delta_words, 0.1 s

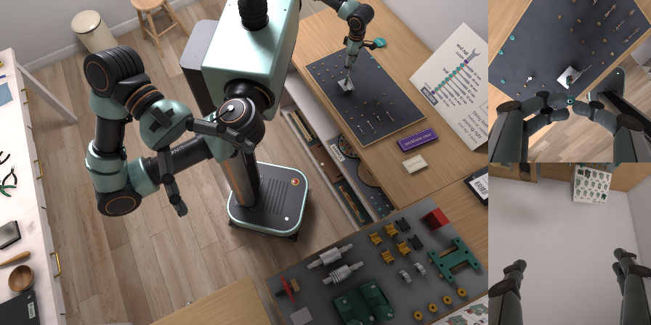R -110 483 202, 64 39 -66, 73 -5 68, 126, tips 0 -75 146, 12 74 147, -12 74 147. L 304 1113 942, 0 100 -1, -43 -1 -90, 4, tips 0 12 129, 12 -11 130, -12 -7 129. Base. Camera 2130, -11 90 42, 99 12 0

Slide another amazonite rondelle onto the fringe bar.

R right 0 L down 16 tipaway 0 close 2t500499499i500501500m500500500 B500500500
